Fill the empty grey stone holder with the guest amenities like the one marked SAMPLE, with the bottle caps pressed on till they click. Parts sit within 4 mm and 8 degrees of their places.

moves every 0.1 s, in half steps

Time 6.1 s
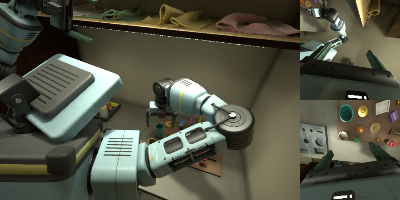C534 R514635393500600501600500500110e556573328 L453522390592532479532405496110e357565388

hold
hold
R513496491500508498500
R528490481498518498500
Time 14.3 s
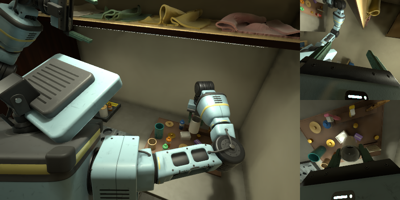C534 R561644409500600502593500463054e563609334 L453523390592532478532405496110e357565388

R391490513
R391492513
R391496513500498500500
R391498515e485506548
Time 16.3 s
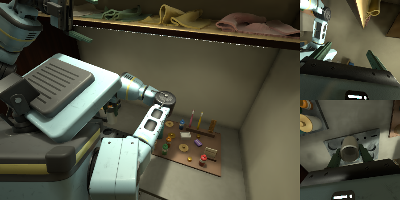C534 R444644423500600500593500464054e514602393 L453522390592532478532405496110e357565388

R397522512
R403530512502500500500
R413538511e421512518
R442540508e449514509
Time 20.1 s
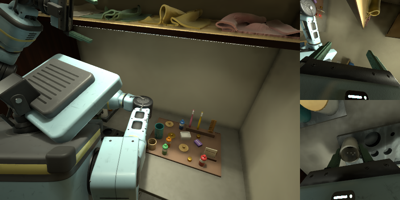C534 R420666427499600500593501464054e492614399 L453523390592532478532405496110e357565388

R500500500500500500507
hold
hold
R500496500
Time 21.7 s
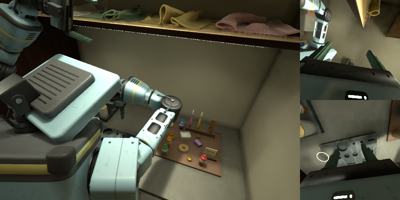C534 R454648423499600501593502464067e523606389 L453523390592532478532405496110e357565388

R601498490
R601498490e575496442
R603500490
R603502490
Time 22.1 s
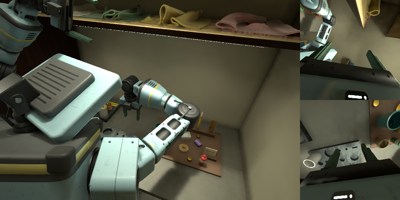C534 R479648421499600501593501464067e539606377 L453523390592532478532405496110e357565388

R603506490
R601506490
R601508490
R599510490
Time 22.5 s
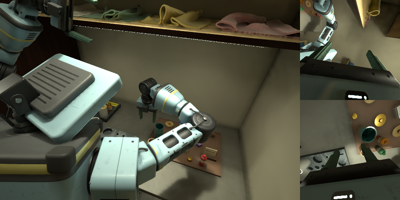C534 R501649418499600501593501464067e551608363 L453523390592532478532405496110e357565388

R596518490
R582524492
R554526495
R526522497
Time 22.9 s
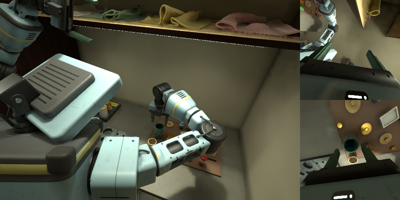C534 R516654417500600502593501464067e557609352 L453523390592532478532405496110e357565388

R508512499
hold
hold
R498514498500502500500e500496500
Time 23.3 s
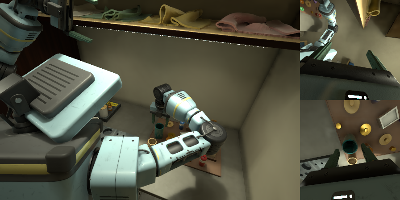C534 R517655417500600501593501463067e557610351 L453523390592532478532405496110e357565388

R498528498
R498542498
R500546500
R500538500
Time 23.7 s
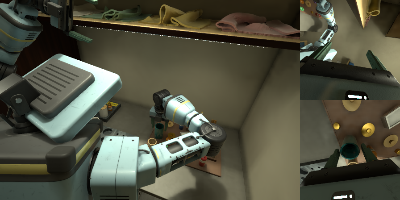C534 R516663417500600501593501463067e557611351 L453523390592532478532405496110e357565388

R500522500
R500510500
hold
hold
R500500500498500500480
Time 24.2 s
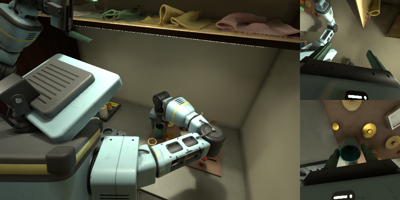C534 R516666417500600501593501463067e557612350 L453523390592532478532405496110e357565388

hold
hold
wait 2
R498500500500500500492
hold
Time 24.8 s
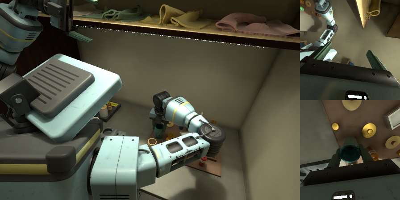C534 R516666417500600501593500463054e557612351 L453523390592532478532405496110e357565388

hold
hold
R500488500
R498474500
R484456502
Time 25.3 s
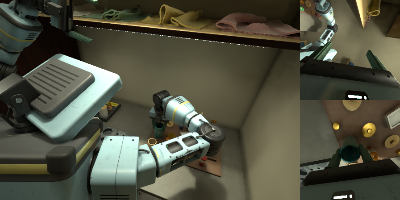C534 R516664417500600501593500463054e557612351 L453523390592532478532405496110e357565388

R462448502500496500500
R432452503500490500500
R406464503500484500500e469486555
R392478503500480500500
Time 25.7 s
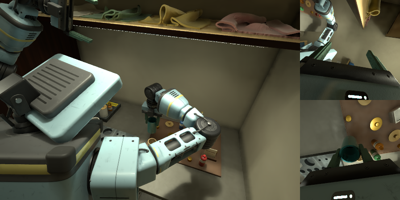C534 R503654417500600501595501469054e553609359 L453523390592532478532405496110e357565388

R388484505500478500500
R388492503500474502500
R388496503500472502500e439496571
R390500503500474500500e433496569
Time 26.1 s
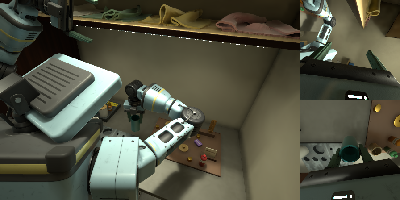C534 R481652418499600501599501485054e541609374 L453523390592532478532405496110e357565388

R390500503500474500500e428498566
R388504503500474500500e422500562
R390510505500476500500e419502556
R392516505500480502500e415506551
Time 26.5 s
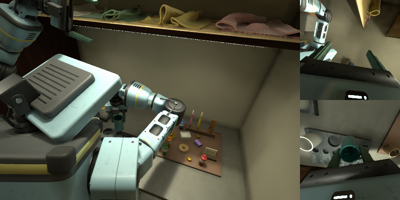C534 R454653419500600500600500506054e524609388 L453523390592532478532405496110e357565388

R402522504500486502500e422510540
R432528503500490500500
R464528502
R486518499
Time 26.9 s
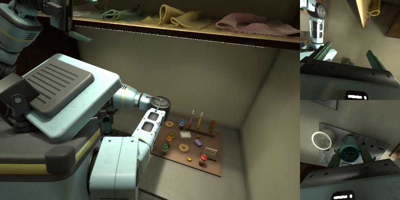C534 R439659419500600500599500514054e512611394 L453523390592532478532405496110e357565388

hold
R500500500
hold
hold
R502502500
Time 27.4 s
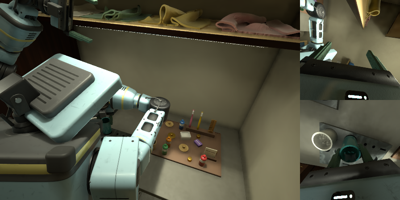C534 R438660419499600500599501514054e511612394 L453523390592532478532405496110e357565388

R502504502500498502500
R502508500
R502510500
R500512500
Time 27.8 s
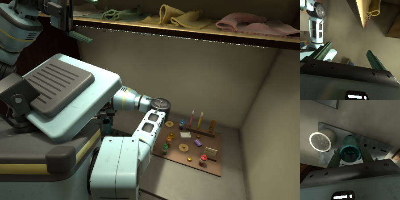C534 R439662419498600500599502515054e512613394 L453523390592532478532405496110e357565388

R500510500
R500510500
R500510500
R500510500
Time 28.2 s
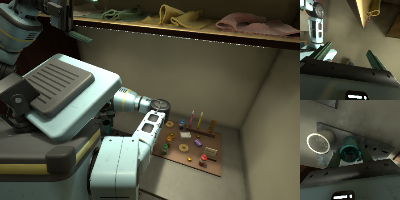C534 R439664419498600500599502515054e512614394 L453523390592532478532405496110e357565388

R500510500
R500512500
R500510500
R500506500
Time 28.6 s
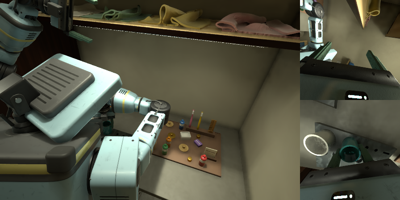C534 R439666419498600500599502515054e512615393 L453523390592532478532405496110e357565388

hold
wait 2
R500502500500500500510
R500502500500500500507
hold
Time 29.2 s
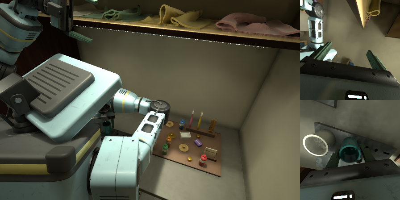C534 R439666419499600500599501515061e512616393 L453523390592532478532405496110e357565388

hold
R500494500
R500482500
R500466500
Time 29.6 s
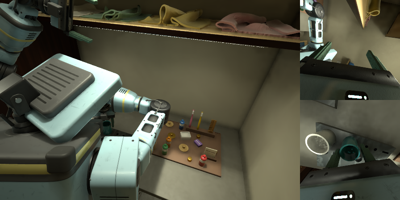C534 R439664419499600500599501515061e512615394 L453523390592532478532405496110e357565388

R500454500
R514448495500502500500
R541448486500506500500e541468484
R568458475500512500500
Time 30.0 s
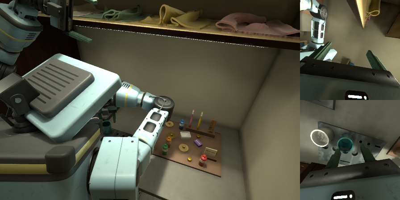C534 R442654418498600500599502513061e515609392 L453523390592532478532405496110e357565388

R587472469500518500500
R595484466500522500500
R597492466498524500500
R597496466498526500500
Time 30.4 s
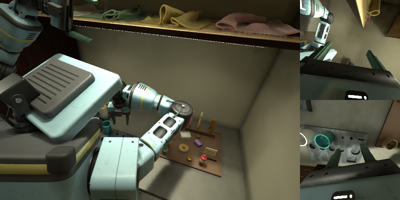C534 R465650410498600501600502495061e533608382 L453523390592532478532405496110e357565388

R597500464500526498500
R597502464500526498500
R597506466500526500500e568498415
R595512466498526500500e563496409
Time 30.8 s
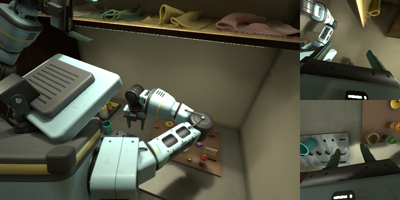C534 R486651403499600501597501476061e549608364 L453523390592532478532405496110e357565388

R595520466498522500500
R587532469500518500500
R576548472500514500500
R552552481500508498500
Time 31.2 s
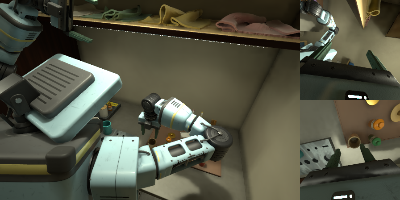C534 R504659396499600501593501464061e559609345 L453523390592532478532405496110e357565388

R527546489500504498500
R508530497
hold
R500502500
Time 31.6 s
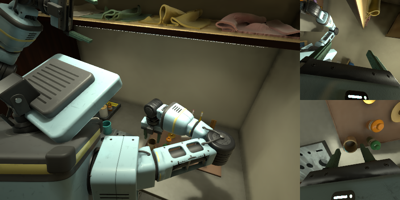C534 R506664396500600501593501463061e561611341 L453523390592532478532405496110e357565388

hold
hold
R502512500
R502524500
R502534500
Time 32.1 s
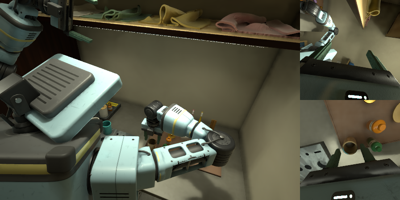C534 R506666396500600501593501463061e561611341 L453523390592532478532405496110e357565388

R500536500
R500530500
R500520500
R500510500
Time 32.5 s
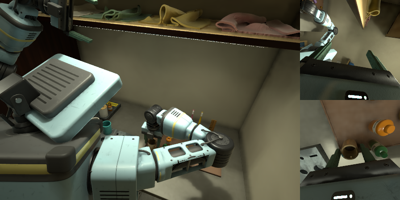C534 R506673396500600501593501463061e561613341 L453523390592532478532405496110e357565388

hold
hold
R500500500500500500480
hold
hold
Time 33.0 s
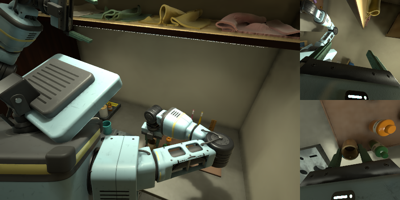C534 R506673396500600501593501463048e561613341 L453523390592532478532405496110e357565388

hold
hold
R500500500500500500493
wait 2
R500488500
R498474500
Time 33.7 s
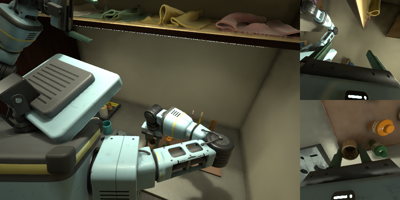C534 R506672396500600501593501463047e561613341 L453523390592532478532405496110e357565388

R492460501
R480450500
R453450497
R427456493e478490559
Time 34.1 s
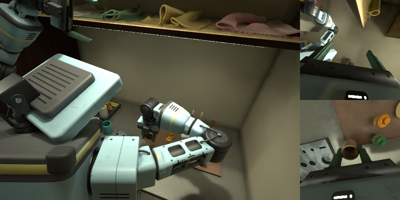C534 R501663395500600501593501463047e560612344 L453523390592532478532405496110e357565388

R413472493e471492571
R407486493498500500500e462498580
R405500492
R405508492
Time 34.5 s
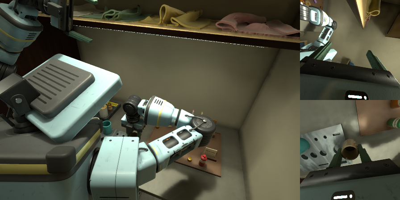C534 R479659393500600500593500463047e551611361 L453523390592532478532405496110e357565388

R413518491
R425528492
R451532495
R478528498
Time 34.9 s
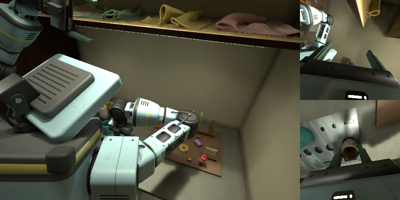C534 R465665392500600500593500463047e541615374 L453523390592532478532405496110e357565388

R494516499
hold
hold
hold
R502502502
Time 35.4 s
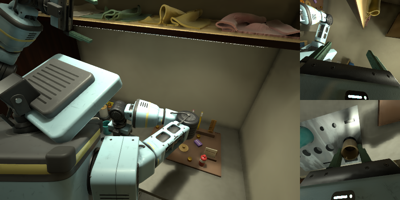C534 R465666392499600500593501463047e540616375 L453523390592532478532405496110e357565388

R503504506500498500500
R503508506
R502510502
R502510500502500500500
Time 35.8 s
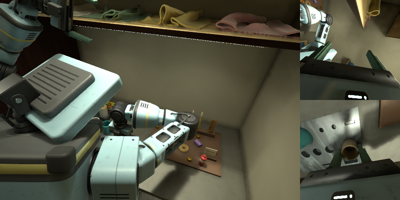C534 R465668393499600500593501463047e540617374 L453523390592532478532405496110e357565388

R500510500
R500512500e502498500
R500512500
R500510500
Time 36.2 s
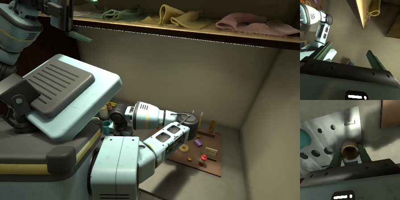C534 R465671393499600501593501463047e541617374 L453523390592532478532405496110e357565388

R500510500
R500510500
R500510500
R500508500
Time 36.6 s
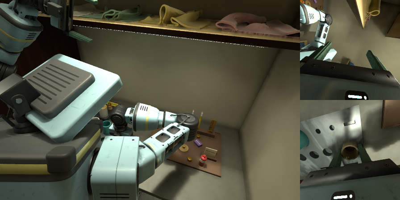C534 R465673393499600501593501463047e541618374 L453523390592532478532405496110e357565388

hold
R498502500
hold
hold
R500500500
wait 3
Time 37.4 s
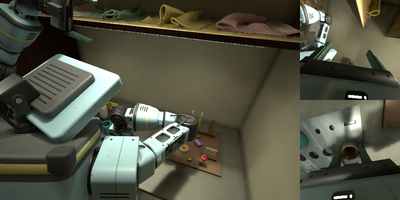C534 R465673393499600501593501463047e540619374 L453523390592532478532405496110e357565388

R500500500500500500510
R500500500500500500507
hold
hold
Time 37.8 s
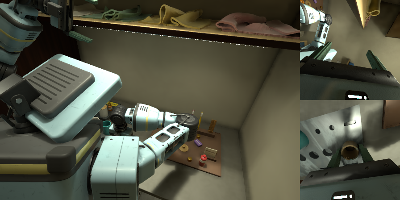C534 R465673393499600501593501463054e540619374 L453523390592532478532405496110e357565388

R500496500
R500488500
R500476500
R500466500
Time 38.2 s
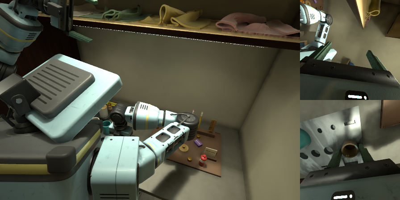C534 R465671393499600501593501463054e541618374 L453523390592532478532405496110e357565388

R508454501
R525442506500498500500
R547438511500496500514
R574448519498494500500
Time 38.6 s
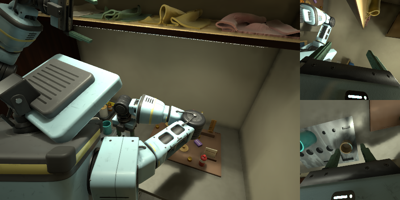C534 R470659394499600501594501465063e544612371 L453523390592532478532405496110e357565388

R593464523498492500500
R601476526500488500500
R603484526500486500500
R603490524500486500500
